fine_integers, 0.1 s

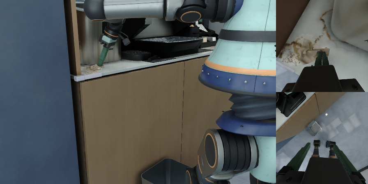R 405 69 1063, 0 0 -100, 0 -100 0, 80. L 388 575 869, 13 40 -91, 96 -29 1, 2. Camera -793 387 1079, 96 1 -28, 1 -100 -1
40498,6941,106284,-31416,-5,-1,8000,38816,57516,86863,-22845,-16976,-5049,186

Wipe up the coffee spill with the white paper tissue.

40500,6927,106284,-31418,-1,-2,8000,39123,58020,86863,-22844,-16970,-5058,529
